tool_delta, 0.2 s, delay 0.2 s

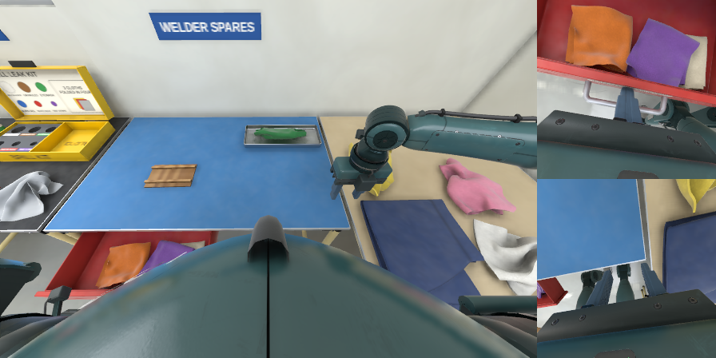R 204 400 265, 0 100 0, 100 0 3, 50. L -417 598 39, 0 87 50, 100 0 0, 0. Base. Head 0 52. Camera 1337, 0 78 62, 100 0 0

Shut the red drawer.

R500500500 L528503517500500500501 B500500500
